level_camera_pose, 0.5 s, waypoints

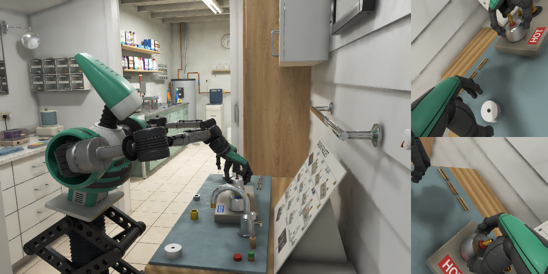R 114 398 1265, 0 100 0, 97 0 24, 46, tips 15 15 124, 25 75 126, 7 77 126, -10 43 56, -22 42 51. L 89 405 1496, 0 100 1, -85 0 52, 65, tips 15 -7 124, 24 -87 126, 6 -86 125, -10 -40 66, -21 -39 60. Base. Camera 470, 0 17 99, 100 2 0
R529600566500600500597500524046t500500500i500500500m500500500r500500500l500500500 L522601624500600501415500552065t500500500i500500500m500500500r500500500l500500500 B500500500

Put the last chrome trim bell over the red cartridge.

R528599566500600500597500524049t500498500i500502500m500502500l501499501 L523608624502600500410502544054t500494500i500506500m500507500r500500499
